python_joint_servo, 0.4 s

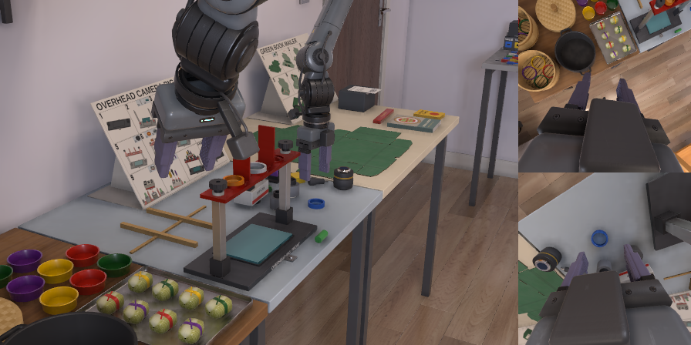R joints 56 58 -122 91 -28 -18 -30, 280 -399 881, 0 0 -100, 54 84 0, 68. L joints 77 99 -99 116 -43 14 52, 376 422 1194, 33 -46 -83, -81 -58 0, 50. Torso joints 695. Base. Camera 146 1190 1480, 16 -92 -35, -98 -17 0
right.servo_j([0.977, 1.019, -2.137, 1.585, -0.491, -0.311, -0.515])
right.gripper.move(0.068)
left.servo_j([1.347, 1.733, -1.728, 2.020, -0.747, 0.251, 0.911])
left.gripper.move(0.050)
torso.move(0.695)
base.move(0.000, 0.000, 0.000)

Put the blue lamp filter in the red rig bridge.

right.servo_j([0.860, 0.923, -2.128, 1.385, -0.387, -0.235, -0.526])
left.servo_j([1.347, 1.732, -1.729, 2.020, -0.746, 0.251, 0.911])
